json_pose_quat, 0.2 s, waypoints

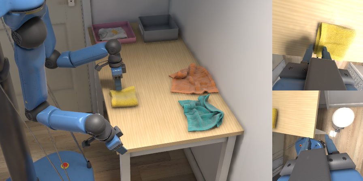R 348 -334 80, 41 32 -85, 30 -93 -21, 50. L 415 107 52, 7 0 -100, -5 -100 0, 34. Base. Camera 211 -1325 1093, 16 79 -60, 98 -20 0
{"right": {"position": [0.348, -0.334, 0.080], "rotation": [0.139, -0.955, -0.124, -0.231], "gripper": 0.050}, "left": {"position": [0.415, 0.107, 0.052], "rotation": [0.000, -0.999, 0.026, -0.033], "gripper": 0.034}, "base": [0.000, 0.000, 0.000]}

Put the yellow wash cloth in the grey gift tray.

{"left": {"position": [0.415, 0.107, 0.062], "rotation": [0.001, -0.999, 0.025, -0.033]}}
